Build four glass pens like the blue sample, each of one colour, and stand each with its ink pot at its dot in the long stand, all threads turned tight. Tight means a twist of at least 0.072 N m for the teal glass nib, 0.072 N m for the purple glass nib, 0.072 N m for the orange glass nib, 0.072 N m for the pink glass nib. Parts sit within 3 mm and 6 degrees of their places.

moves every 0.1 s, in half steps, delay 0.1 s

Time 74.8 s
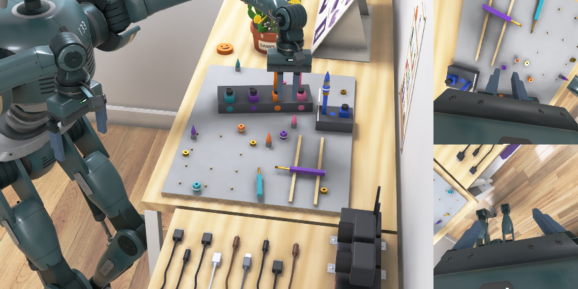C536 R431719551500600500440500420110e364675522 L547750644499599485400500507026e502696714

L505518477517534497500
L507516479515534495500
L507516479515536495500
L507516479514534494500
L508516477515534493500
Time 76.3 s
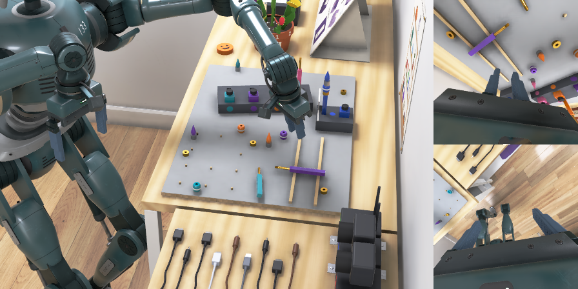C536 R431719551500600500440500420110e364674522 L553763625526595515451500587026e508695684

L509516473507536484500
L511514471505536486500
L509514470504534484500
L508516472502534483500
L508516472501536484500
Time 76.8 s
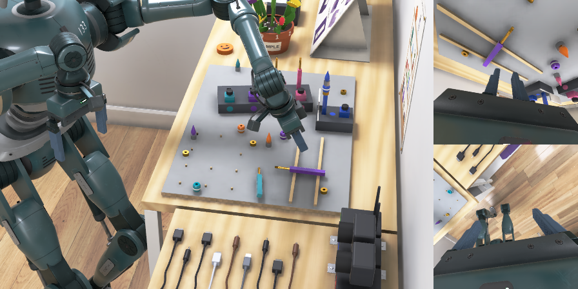C536 R431719551500600500440500420110e364674522 L556768616545589507485500599026e508697681

L511516471500534486500
L509516473500534486500
L505516474500532486500
L505514480498526487500
L504512487498518490500
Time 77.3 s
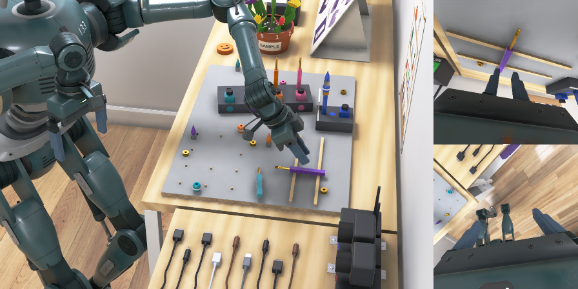C536 R431719551500600500440500420110e364674522 L558771610556583493513499599026e508699681

L501510493498512493500
hold
L500502500500502500500
hold
L500500500
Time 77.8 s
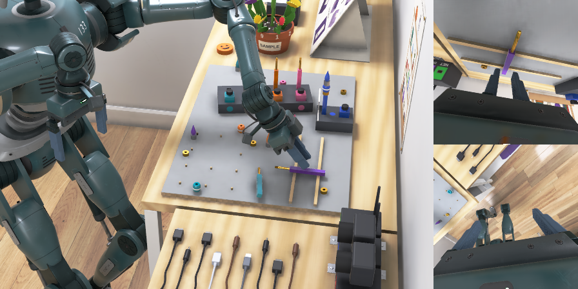C536 R431719551500600500440500420110e364674522 L558773608558580488521500598026e509700682

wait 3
L500506500
L500514500499500499500
L500522500
L500526500499500499500
L500522500
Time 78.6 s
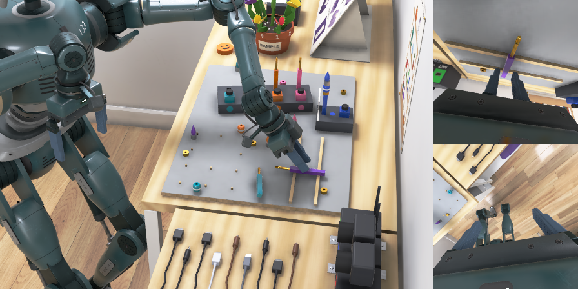C536 R431719552500600500440500420110e364675522 L558776608559580488520500598026e509701682

L500514500
L501506499
hold
hold
L499500501500500500474
hold
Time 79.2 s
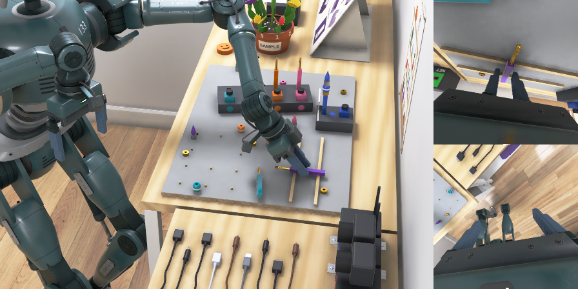C536 R431719551500600500440500420110e364674522 L558779608559580487521500598026e509703681

hold
hold
hold
hold
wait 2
L501484501501498501500
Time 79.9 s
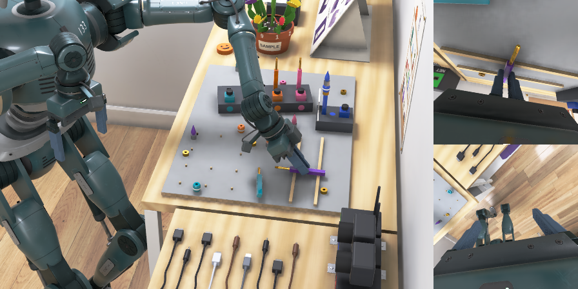C536 R431719552500600500440500420110e364674522 L558779608559580487521500598011e509703681

L499468507502494504500
L491464524502486513500e498472517
L484470546502476521500e498474526
L480476558503470525500e498482531
L479480563502470527500e498486534
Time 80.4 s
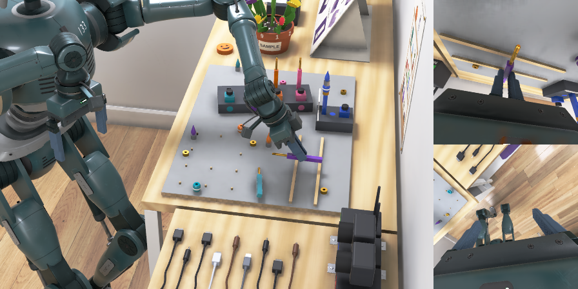C536 R431719551500600500440500420110e364674522 L556772615551586496507501600011e508698684

L476484563501470525500
L477484561498470526500
L477486561498470526500
L477484561496470527500
L476482560495470526500
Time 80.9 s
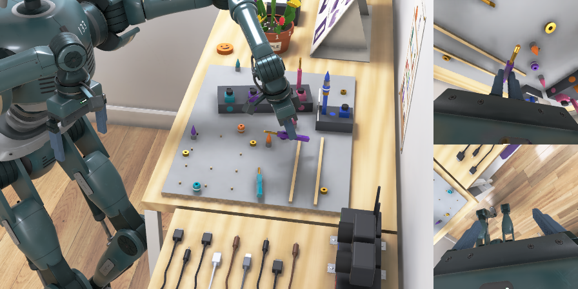C536 R431719551500600500440500420110e364674522 L549767634526597506477500597011e507696698

L477484559493470524500
L477484559492470526500
L476482557491472524500
L476482557489470523500
L477482556486470523500
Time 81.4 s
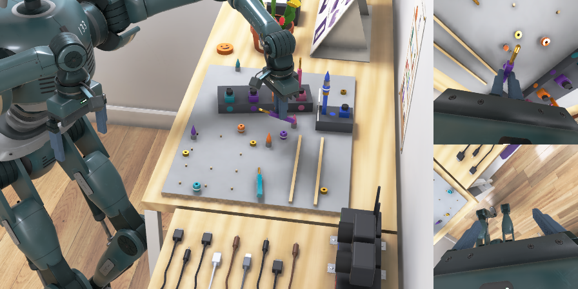C536 R431719551500600500440500420110e364674522 L543763648504600502453500588011e504697710

L480482556486470523500
L480482556485470522500
L479480554483470520500
L479480554482472519500
L480480553482472519500
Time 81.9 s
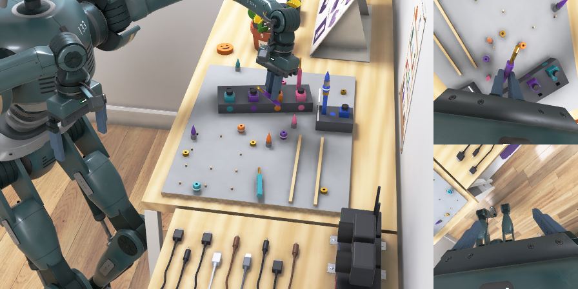C536 R431719552500600500440500420110e364674522 L537758663486598486431501572011e496700726

L481480554481470517500
L483482553481470517500
L483482553481472515500
L483482553479470513500
L483482553478470512500
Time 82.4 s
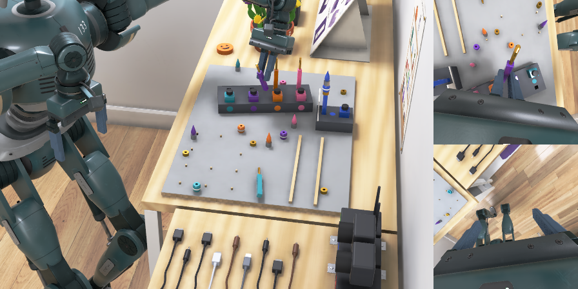C536 R431719551500600500440500420110e364674522 L532753678479590463413500550011e484706741

L486486553476472510500
L486490555476472510500e439538538
L486498555475470509500e436542535
L487506551476470508500
L488520547476472508500
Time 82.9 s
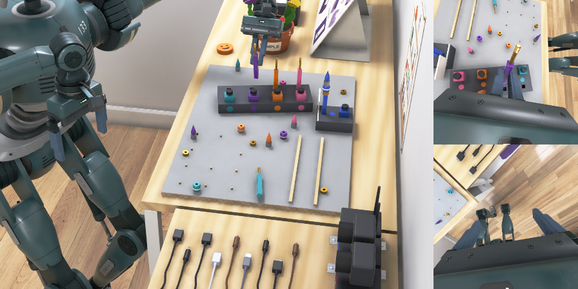C536 R431719552500600500440500420110e364674522 L528750692485577438403501524011e468715752

L491530541476472505500
L495538528476474502500
L499538516480478500500
L502530504486484500500
L501520501492488500500
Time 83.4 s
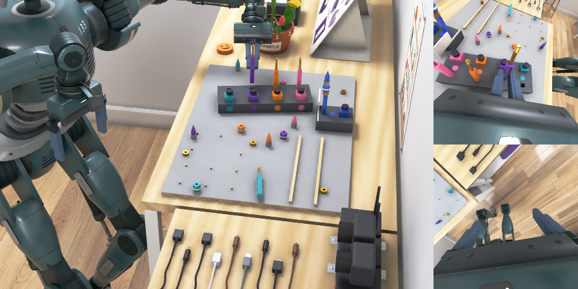C536 R431719552500600500440500420110e364674522 L527759700499562422400500501011e454722757

L500510500
L500504500
hold
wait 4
L501500501
L501502501
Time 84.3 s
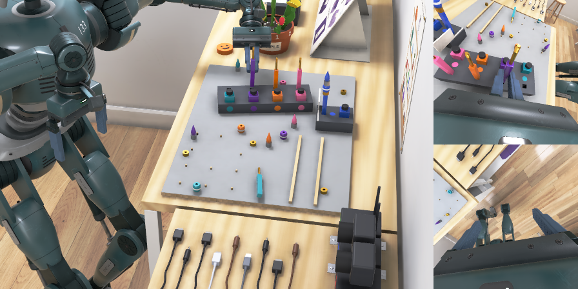C536 R431719552500600500440500420110e364674522 L527761700502560420400500498011e451723757

L501504501
L500506500
L500508500
L500510500
L500512500
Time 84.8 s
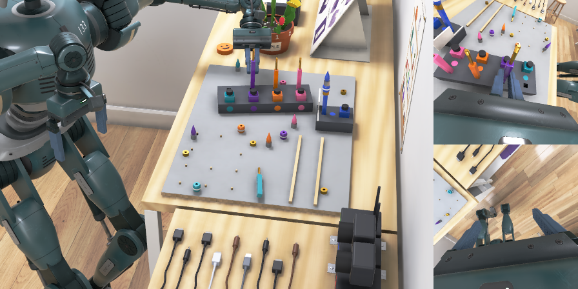C536 R431719552500600500440500420110e364674522 L527763701502560420400500498011e452723757

L500512500
L500508500
hold
hold
hold
L500506503
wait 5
L500500503
L500496503
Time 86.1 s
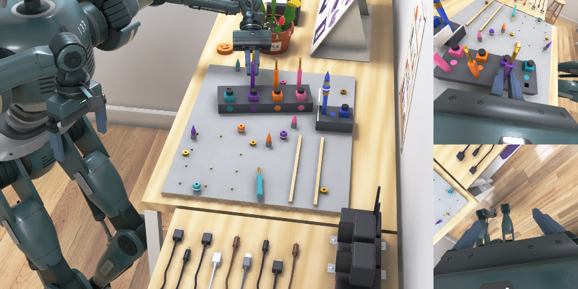C536 R431719551500600500440500420110e364674522 L527764701502559419400500498011e452724757

L501490501e497504500
L500488500
hold
hold
hold
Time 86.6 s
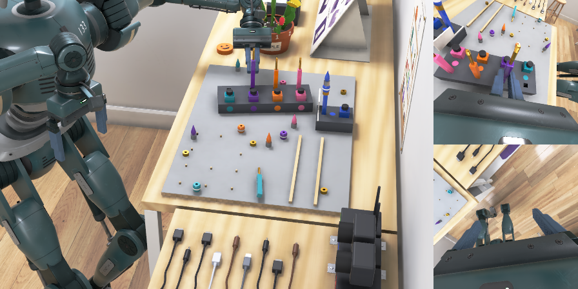C536 R431719551500600500440500420110e364674522 L527762701502560420400500498011e452724757

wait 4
L500500500500498500500
L499502499
hold
L500504500
L500504500
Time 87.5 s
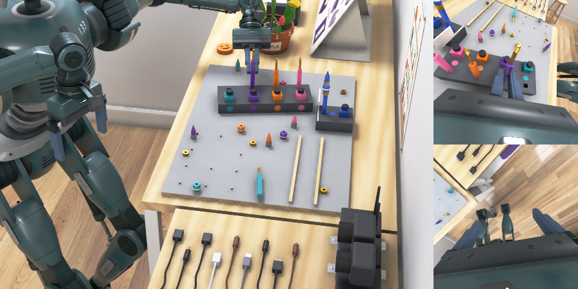C536 R431719552500600500440500420110e364674522 L527762701503560420400500497011e451724757

L500506500
L500510500
L500512500
hold
L500508503500500500500
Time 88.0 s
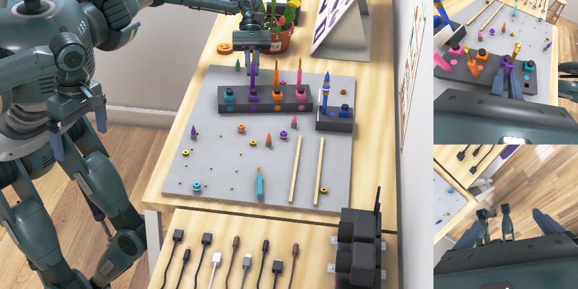C536 R431719551500600500440500420110e364674522 L527764700503560420400500497011e451724757

hold
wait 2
L500500503
hold
L500500506
hold
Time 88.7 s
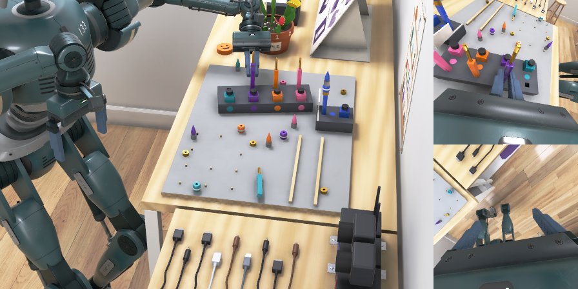C536 R431719551500600500440500420110e364675522 L527765700502559419400500497011e451724757

hold
hold
L500506503
L500512503
L500520503
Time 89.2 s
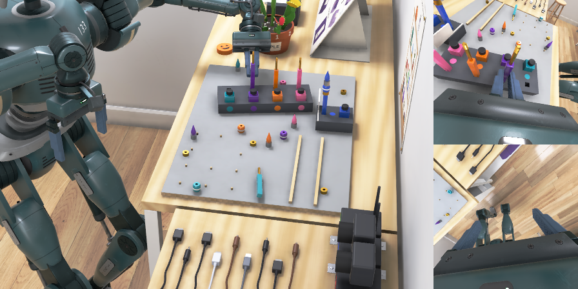C536 R431719551500600500440500420110e364674522 L527765701503559419400500497011e451724757

L500524503
L500520503
L500514503
hold
hold
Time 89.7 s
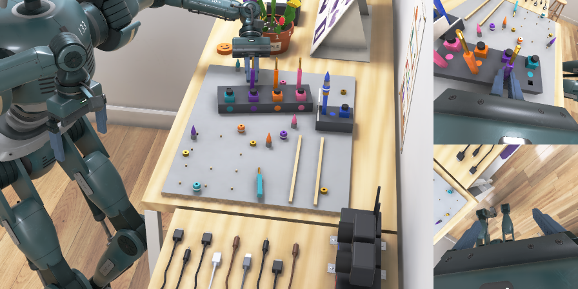C536 R431719551500600500440500420110e364674522 L527770701503559419400500497011e452725757

L500504503501500501512
hold
hold
L500498500501500499500
hold
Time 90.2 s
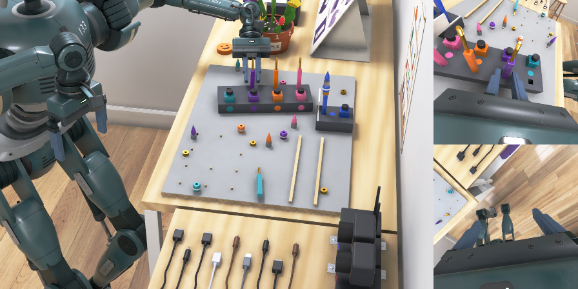C536 R431719552500600500440500420110e364674522 L527770701502560420400500497023e452725757

L500500500
hold
hold
hold
hold
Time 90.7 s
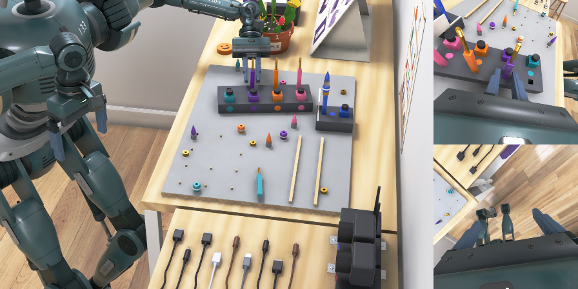C536 R431719551500600500440500420110e364674522 L527770701503560420400500497023e452725757

hold
hold
hold
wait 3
L500478500
L500454500500498500503e493502502
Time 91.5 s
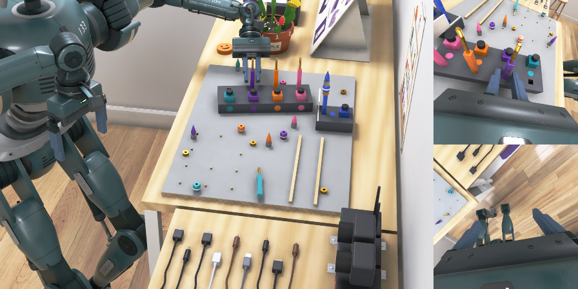C536 R431719552500600500440500420110e364674522 L527770701503560420400500497023e452724757

L503442500506488500500
L506442497510478501500
L505446491514472503500
L505454486517468502500
L507462479517466505500
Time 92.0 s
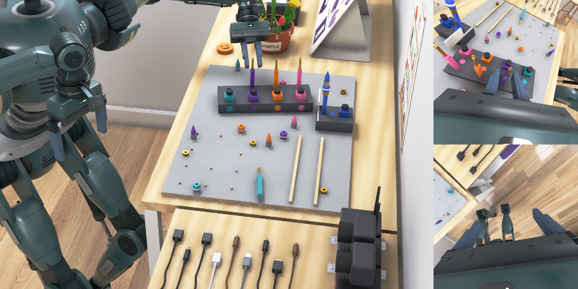C536 R431719552500600500440500420110e364674522 L528756700513565425401500483026e447722759

L506466473517466505500e496482504
L505472466516466507500
L505478463516466507500
L505484460514466508500
L505488457513464510500
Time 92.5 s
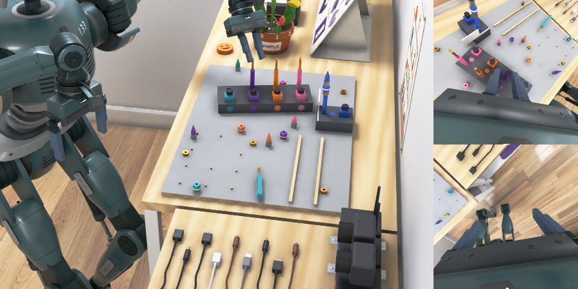C536 R431719552500600500440500420110e364675522 L529747691532578446413501450026e449714760

L503490456514464511500
L500492456514464511500
L500496456513464512500
L500498456510464513500
L502500455510464513500
